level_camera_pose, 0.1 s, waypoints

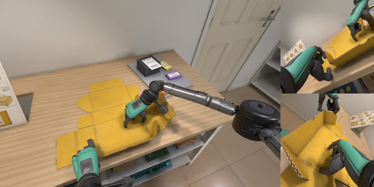R -8 598 380, 0 100 0, -93 0 -37, 49, tips 15 3 124, 15 90 126, 7 44 74, -9 40 66, -21 39 59. L -158 560 213, -18 88 44, 33 47 -82, 22, tips 17 -21 107, 17 -73 108, 6 -44 75, -10 -40 66, -22 -40 59. Base. Camera 614, 2 72 70, 100 -3 0
R498649345500600500407500463049t500500500i500500500m500500500r500500500l500500500 L461640303482588544533547418022t500500500i500500500m500500500r500500500l500500500 B500500500

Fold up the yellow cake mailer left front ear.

R498653345503600501408504462051t500500501i500504500m500500499r500500499l500499499 L471641307482588543533547418018t500498500i500504500m499500500
